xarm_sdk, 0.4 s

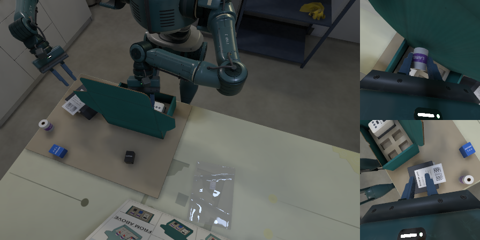R 433 -243 194, 17 48 -86, 95 -31 1, 26. L 427 89 166, 50 16 -85, 37 -93 4, 36. Base. Camera 743 356 810, -43 -17 -89, -36 93 -1
right.set_servo_cartesian([432.6, -242.6, 193.7, 179.4, -30.5, 72.0])
right.set_gripper_position(201)
left.set_servo_cartesian([427.1, 89.1, 166.0, 177.3, -31.6, 23.4])
left.set_gripper_position(282)
base.move(0.0, 0.0, 0.0)

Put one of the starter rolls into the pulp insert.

right.set_servo_cartesian([432.7, -242.4, 193.6, 179.4, -30.5, 72.0])
left.set_servo_cartesian([430.4, 32.3, 143.7, 179.5, -42.2, 5.3])
left.set_gripper_position(198)
base.move(0.0, 0.1, 0.0)
